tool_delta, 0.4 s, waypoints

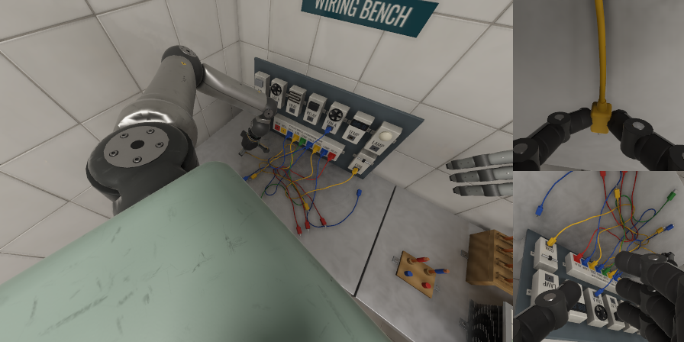R 391 269 161, -25 89 37, -96 -18 -20, 27, tips 0 -23 145, 23 21 146, 0 21 146, -23 21 146. L -62 677 561, -32 91 25, -52 5 -85, 9, tips 0 16 144, 23 -93 137, 0 -11 146, -23 -93 137. Base. Camera 1568, 0 84 54, 100 0 0

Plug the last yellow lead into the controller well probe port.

R500500500500500500499t500500500i500500500m500500500r500500500 L496499491500500500491t500485494i500508505m500525487r500506505 B500500500
